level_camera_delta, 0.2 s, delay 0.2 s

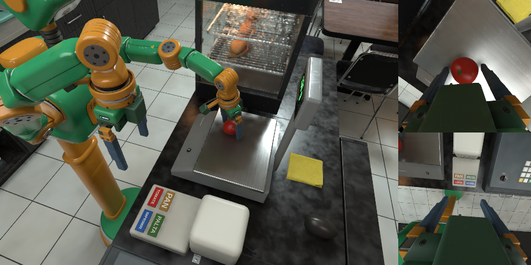R -131 401 301, 0 100 0, -32 0 -95, 80. L 124 642 569, 19 98 9, 46 -1 -89, 80. Camera 767, 1 76 65, 100 -1 0

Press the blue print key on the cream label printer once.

R502567487501500501450 L487439497
